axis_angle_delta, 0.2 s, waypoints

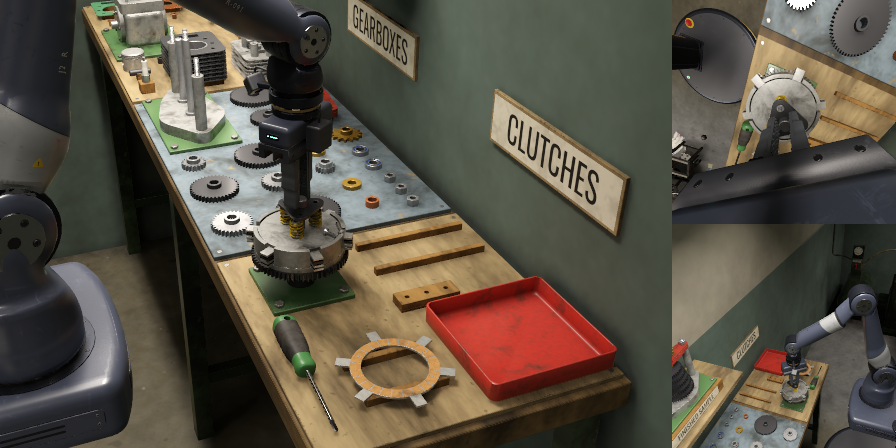R 440 104 145, -1 -1 -100, 79 61 -2, 17. Base. Camera 83 -880 715, 33 79 -51, 92 -39 0

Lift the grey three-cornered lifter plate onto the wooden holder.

position: 0.0 0.0 0.4; rotation: 0.50 -0.81 -0.30 0.2; gripper: 1.1
base: 0.0 0.0 0.0
